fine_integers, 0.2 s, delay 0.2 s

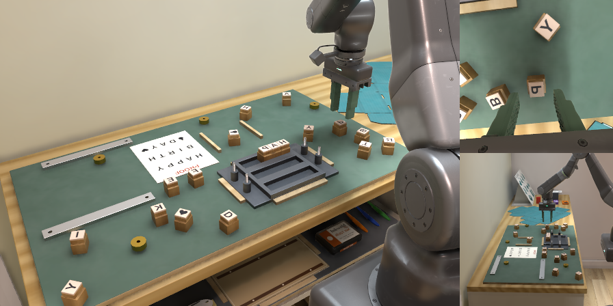R 519 -263 79, 0 0 -100, 100 -1 0, 42. Base. Camera -143 423 528, 74 -42 -52, -51 -86 -3
51878,-26284,7853,-22322,-22047,-16,4221,0,0,0

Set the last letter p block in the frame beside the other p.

51914,-26208,5720,-22337,-22037,-18,4221,2,-5,-3
